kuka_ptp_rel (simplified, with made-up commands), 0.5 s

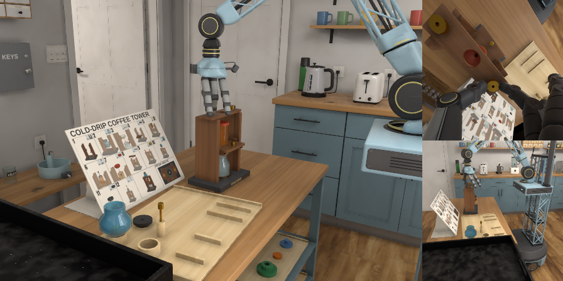R joints 14 28 28 101 -14 54 -112, 703 88 1100, -1 2 -100, -66 75 2, 23, tips 0 -23 175, 30 116 164, 0 23 178, -30 115 165. Torso joints 548. Camera 105 1268 1358, 43 -86 -28, -89 -45 1

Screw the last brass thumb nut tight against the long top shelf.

PTP_REL {A1 -8.08, A2 -1.55, A3 -10.83, A4 0.22, A5 6.21, A6 -1.41, A7 43.51}
GRIP(7.6)
SET_index({index_x 0.0, index_y -5.7, index_z 3.2})
SET_ring({ring_x 0.0, ring_y -0.8, ring_z 0.6})
